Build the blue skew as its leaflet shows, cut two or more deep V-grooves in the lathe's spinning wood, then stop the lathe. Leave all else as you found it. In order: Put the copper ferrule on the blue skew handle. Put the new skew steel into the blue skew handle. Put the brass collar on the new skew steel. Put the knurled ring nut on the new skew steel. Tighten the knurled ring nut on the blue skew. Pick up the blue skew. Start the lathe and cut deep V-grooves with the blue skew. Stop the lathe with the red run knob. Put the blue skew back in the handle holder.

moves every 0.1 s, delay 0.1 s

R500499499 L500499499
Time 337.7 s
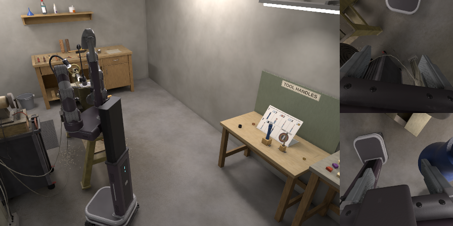C530 R323759777500600499531501595094e340644742 L290752692500600500470500405094e311643651

hold
L501500498
R501499498 L501500498 B499499499
hold
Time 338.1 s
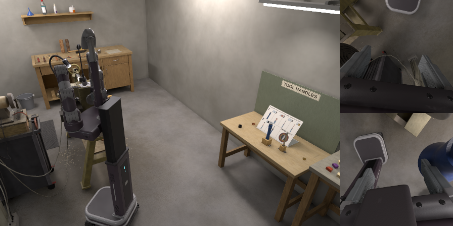C530 R323759778500600499531501595094e340644742 L290752692500600500470500405094e311643651

B499499498
B498499498
B497498498
B497498498
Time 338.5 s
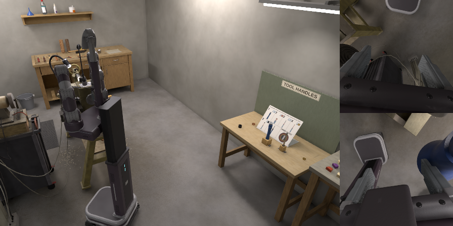C530 R324759778500600499531501595094e341644742 L291752693500600500470500405094e312643651

B498498497
B498497497
B497497497
B496497496
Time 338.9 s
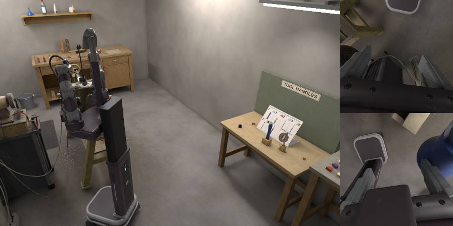C530 R327759779500600499532501595094e343644743 L293752694500600500469500405094e313643652

B496497496
B496497496
B496497496
B496496496
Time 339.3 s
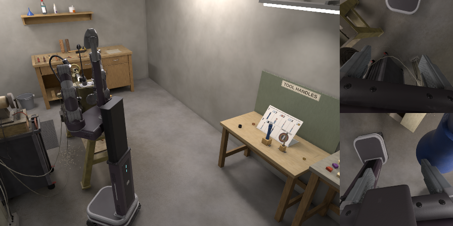C530 R330759780500600499533501594094e346644744 L295752695500600500468500405094e315643653

B496496496
B496496495
B496497495
B496497496
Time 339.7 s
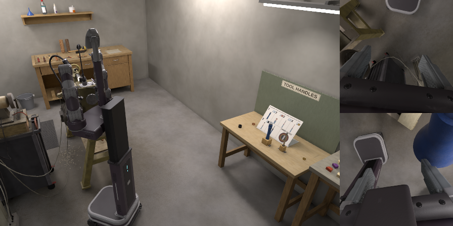C530 R334759781500600499534501594094e349644745 L298752697500600500466500406094e317643655

B496497496
B496496495
B496496495
B496497496
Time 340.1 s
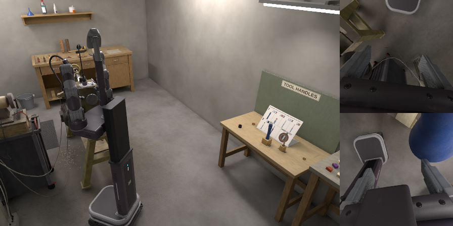C530 R338759782500600499536501593094e352644746 L300752699500600500465500406094e319643656

B496497497
B496497496
B497497496
B497497497
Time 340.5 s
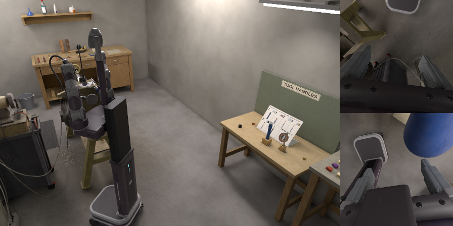C530 R341759783500600499537501593094e355644746 L303752700500600500464500407094e321643657

B497497497
B497498497
B498498497
B498498498
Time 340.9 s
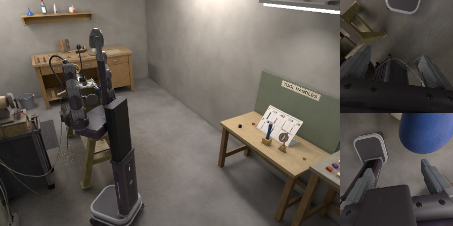C530 R344759784500600499538501593094e357644747 L305752702500600500463500407094e322643659

hold
B498499499
hold
hold
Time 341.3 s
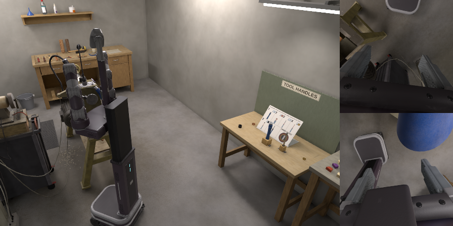C530 R345759784500600499538501593094e359644747 L306752702500600500463500407094e323643659

B500500499
B497497496
B490491489
B480483479
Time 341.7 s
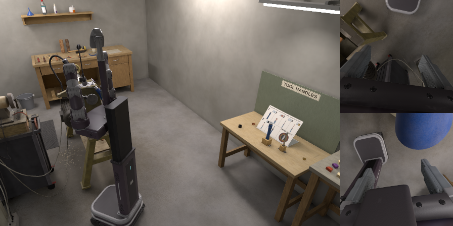C530 R346759785501600499539501592094e360644748 L306752703500600500462500407094e324643659

B470476470
B462470461
B455465455
B451461450
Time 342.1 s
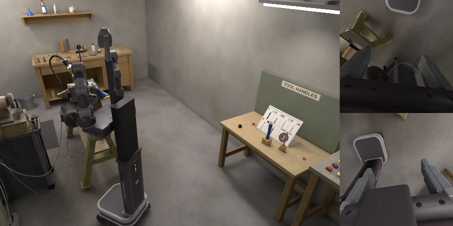C530 R375759791500600499547501588094e381644752 L327752713500600500453500412094e338643667

B449460448
B449460447
B449461448
B453464452
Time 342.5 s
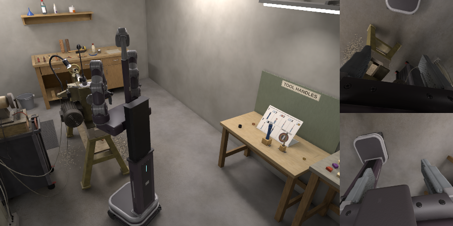C530 R422759796500600499561501580094e421644756 L363752726500600500440500420094e365643679

B458467458
B466473465
B474479473
B484487483
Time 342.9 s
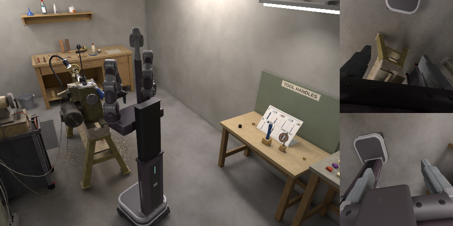C530 R458759793499600499569501572094e454644754 L391752731499600500431499427094e389643684

B493494492
B498494492
B497487484
B494477472
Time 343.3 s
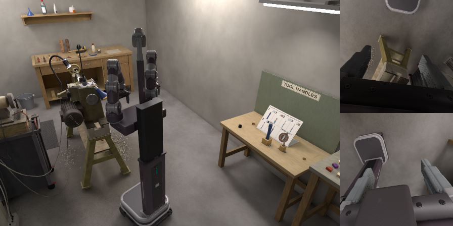C530 R465758792500600499572500570094e463644753 L396752732500600500429500430094e395643686

B490467460
B487459449
B484452440
B483447433
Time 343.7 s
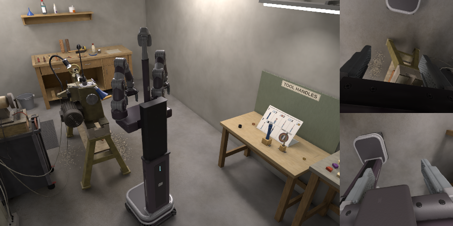C530 R495759795500600499580501560094e484644756 L418752745500600500420500440094e409643697

B481443428
B480440425
B479439423
B479440424
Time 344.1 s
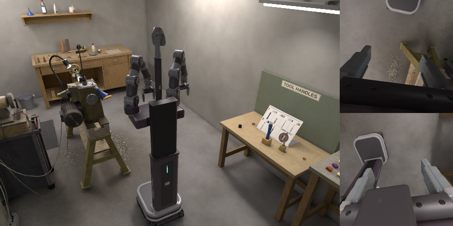C530 R542759791500600499591501541094e522644755 L457752758500600500409500458094e437643713

B480442426
B482446432
B484451438
B486458447
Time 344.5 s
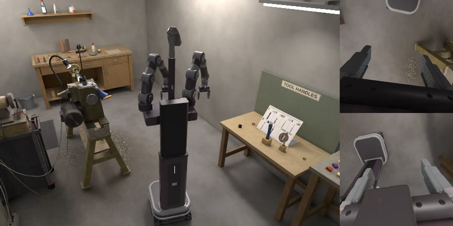C530 R589759777499600499598501521094e562644746 L499752762499600500402499478094e469643723

B489465456
B492474468
B495484479
B498493490
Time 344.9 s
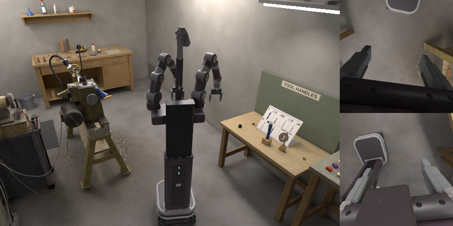C530 R613759764499600499600501509094e584644735 L522752761499600500401499490094e490643725

B502494492
B507488484
B512478471
B515468459
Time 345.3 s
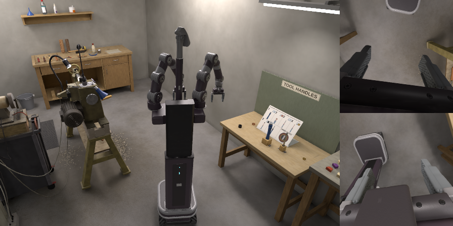C530 R617758761500600500600500505094e590644734 L526752762500600500400500494094e495643727

B518459448
B521452438
B523446431
B524443426
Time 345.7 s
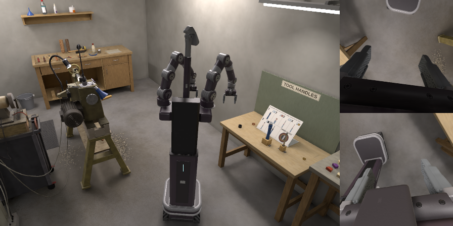C530 R648759754499600499599501489094e612644731 L558752769500600500401500510094e517643739

B525440423
B526439421
B526440423
B525442425
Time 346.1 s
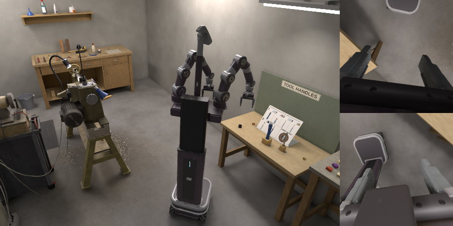C530 R684759735499600500594501467094e644644721 L599752770500600500405500533094e553643749

B523447431
B520453439
B518459447
B515468457
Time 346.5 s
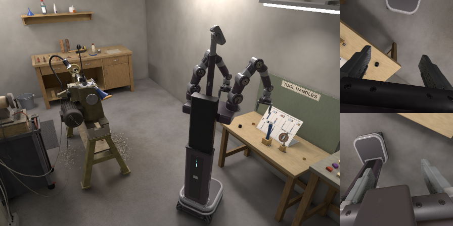C530 R712759712499600500586501449094e670644705 L636753763499600500414499551094e587643752

B511477468
B506486481
B504494493
B507496494
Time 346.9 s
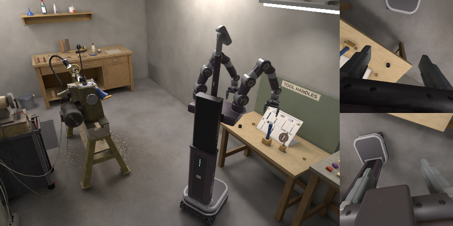C530 R721759701499600500581501442094e681644696 L650752758499600500418499558094e603643751

B516494487
B527489477
B537484469
B545479462
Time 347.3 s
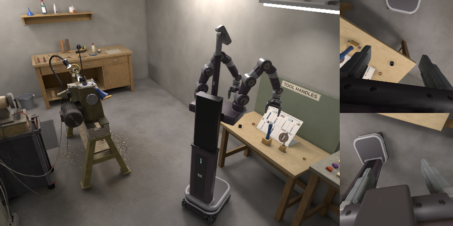C530 R726758699500600500578500438094e687644697 L657752760501600501421500561094e611643754

B551475456
B556473452
B559472449
B560471448
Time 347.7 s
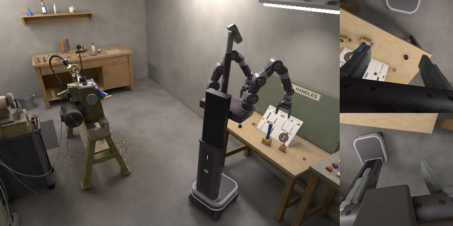C530 R748759695499600500569501428094e706644697 L688752764500600500430500571094e638643763

B560471448
B559472449
B555474452
B550476457
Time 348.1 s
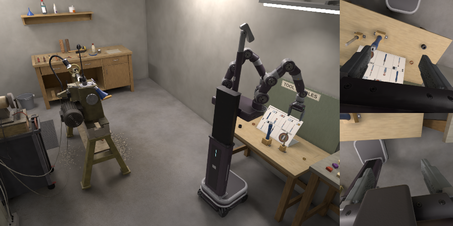C530 R770759685499600500558501418094e728644694 L721752763500600500442500581094e671643770

B543480463
B534484471
B525489478
B516493487
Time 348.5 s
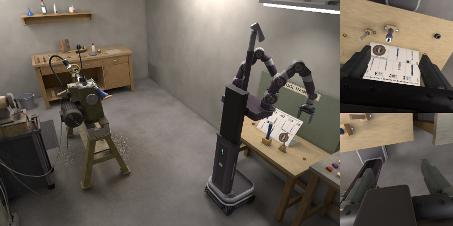C530 R783759677499600500549501413094e744644689 L743753759500600500450499587094e696643771

hold
hold
hold
hold
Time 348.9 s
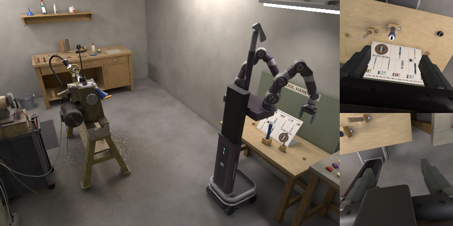C530 R784759675499600500548501412094e747644688 L746752758500600500452500588094e701643772

hold
hold
hold
hold
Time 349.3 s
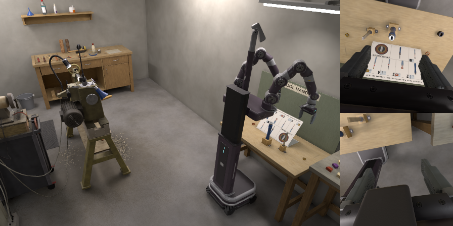C530 R785759675499600500548501412094e748644688 L746752758500600500452500588094e701643771

hold
hold
L498505506500502501500
L499512513500505503500
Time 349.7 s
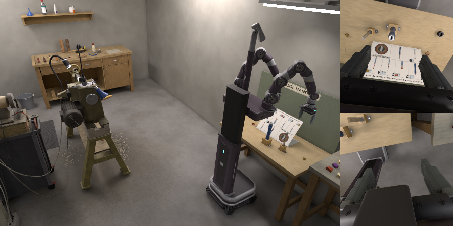C530 R785759675499600500548501412094e747644688 L746752758500600500452500588094e701643771

L500521524500508505500
L500529532500510507500
L500534538500512508500
L500536540499513507500
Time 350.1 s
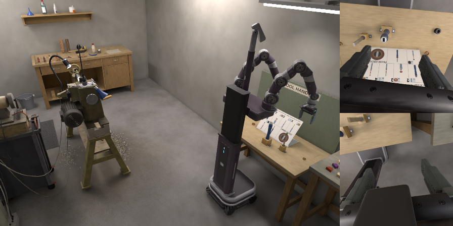C530 R785759675499600500548501412094e747644688 L746763769491600500463496593094e710648774

L499537540497513506500
L499538541496514505500
L500537540496514504500
L500537540496513503493
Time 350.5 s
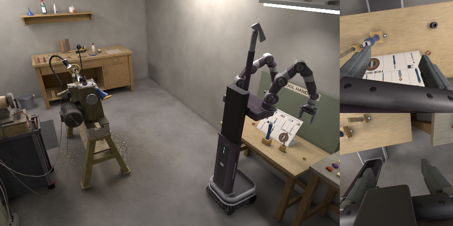C530 R785759675499600500548501412094e747644688 L746779786481598498483499599094e724659783

L500537540495513501500
L500537540495514500465
L501537540495514499500
L502537540495514497495
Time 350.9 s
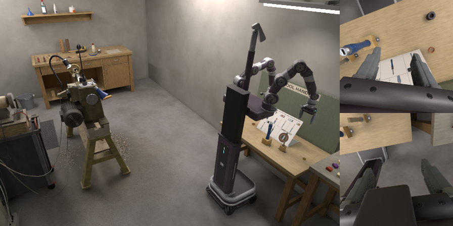C530 R785759675499600500548501412094e747644688 L747795802478597493503507600059e733673797

L502537540496515496500
L502538541497516495500
L503537541497516494500
L503537541498516493500
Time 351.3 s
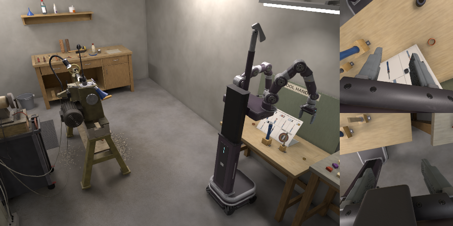C530 R785759676499600500548501412094e747644688 L748811819481598491525514596054e736688811

L503537541499517493500
L503537541500518492500
L503538541502519492500
L504537541503519491500
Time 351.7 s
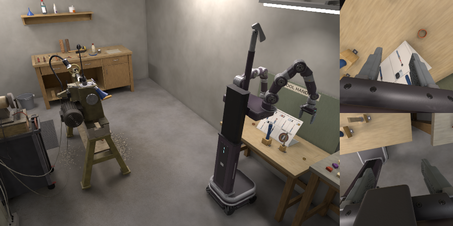C530 R785759676499600500548501412094e747644688 L749828836488599492549513586054e734704824

L504535540504518491500
L504532537504517492500
L503524528504513494500
L502515518504509496500
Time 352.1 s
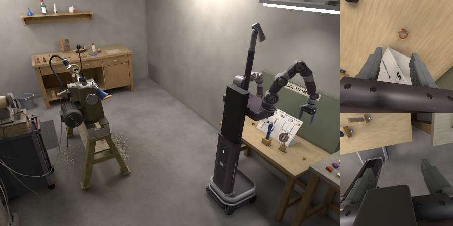C530 R785759676499600500548501412094e747644688 L750842852497600497570504571054e729721832

L501507509
L500502503501502499500
hold
hold
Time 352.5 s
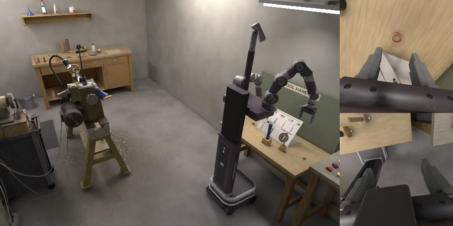C530 R785759676499600500548501412094e747644688 L751846855500600500575501566054e727726833

hold
hold
L499498500
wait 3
R499501500 L499501499
